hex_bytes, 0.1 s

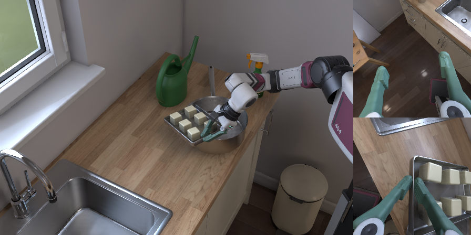R 115 1081 1061, -57 82 -10, -37 -15 92, 3. L 451 728 557, -54 74 -41, -56 4 83, 100. Camera 1267, 1 68 73, 100 -1 0

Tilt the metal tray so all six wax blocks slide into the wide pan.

76180975A81677C8C3FF3800800800800800800000
